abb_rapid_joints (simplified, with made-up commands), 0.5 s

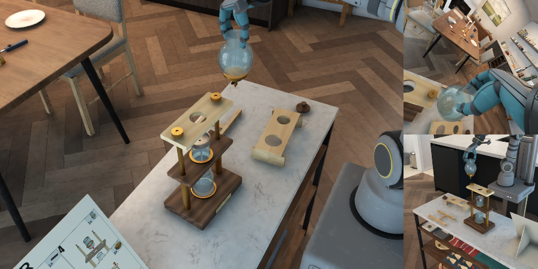R joints 54 -16 40 99 3 57 11, 451 -51 438, 0 -1 -100, 91 -40 0, 34, tips 13 12 105, 18 60 105, 3 59 105. Torso joints 574. Base. Camera 117 589 843, 41 -60 -69, -85 -52 -5
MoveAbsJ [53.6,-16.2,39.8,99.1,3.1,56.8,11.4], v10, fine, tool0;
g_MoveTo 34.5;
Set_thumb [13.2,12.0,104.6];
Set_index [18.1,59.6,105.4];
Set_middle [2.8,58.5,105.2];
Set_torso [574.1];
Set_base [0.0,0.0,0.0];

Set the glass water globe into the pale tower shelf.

MoveAbsJ [56.1,-1.2,71.6,89.6,-26.7,65.4,50.4], v300, fine, tool0;
g_MoveTo 19.9;
Set_thumb [14.2,33.4,100.6];
Set_index [17.3,48.0,102.3];
Set_middle [3.9,51.5,103.2];
Set_base [0.1,-0.2,0.0];
